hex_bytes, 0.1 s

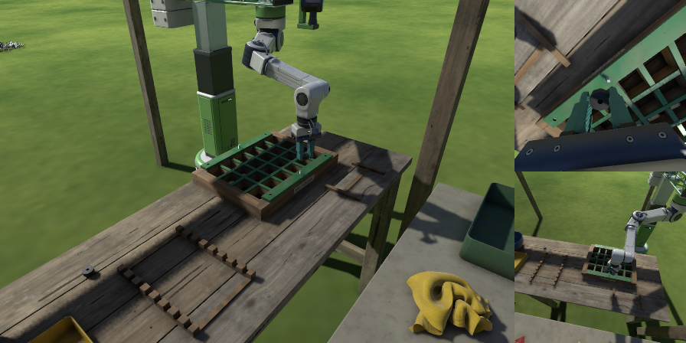R 160 612 1086, 0 100 0, -94 0 -33, 30. Base. Camera 748, -1 53 85, 100 2 0

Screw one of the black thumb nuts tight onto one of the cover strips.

811816809800800800FFF800800800
